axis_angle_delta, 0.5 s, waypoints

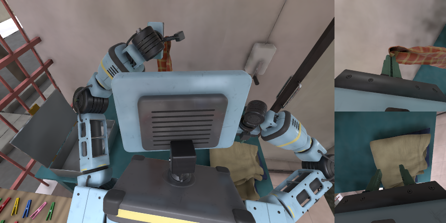R 434 -251 915, 7 3 -100, 6 -100 -2, 49. L 604 128 1285, 94 0 -33, -33 -3 -94, 2. Base. Camera -32 17 1569, 67 8 -74, 14 -99 2

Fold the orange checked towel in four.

right position: 1.7 3.6 4.0; rotation: 0.26 -0.78 0.57 13.9; gripper: 4.6
left position: 0.0 0.0 0.0; rotation: 0.50 0.48 -0.72 0.1; gripper: 0.0
